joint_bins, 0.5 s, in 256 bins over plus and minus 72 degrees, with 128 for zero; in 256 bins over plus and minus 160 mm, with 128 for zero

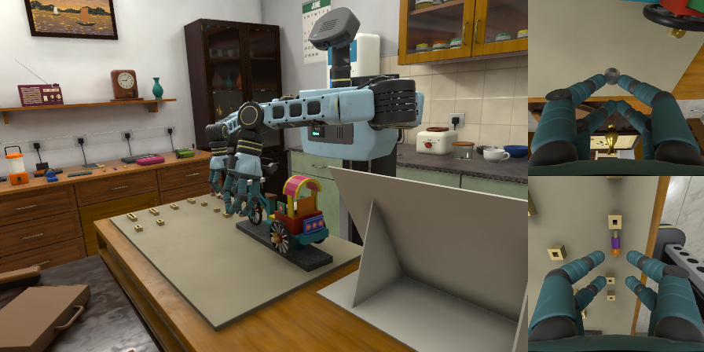R joints 102 99 -115 131 -96 79 34, 325 -351 59, 0 9 -100, -100 2 0, 24, tips 19 -21 131, 19 20 131, -19 20 131, -19 -20 131. L joints 98 31 -98 94 -101 77 152, 558 96 143, 33 0 -95, 4 100 2, 12, tips 18 9 131, 19 -19 132, -19 -5 131, -19 7 130. Torso joints 683. Base. Camera 976 752 404, -59 -77 -23, -78 62 -6

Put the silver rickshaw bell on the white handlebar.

128 128 128 128 128 128 128 56 128 128 128 128 128 128 128 128 128 128 128 128 137 117 136 144 137 134 129 0 128 128 128 128 128 128 128 128 128 128 128 128 129 128 128 128
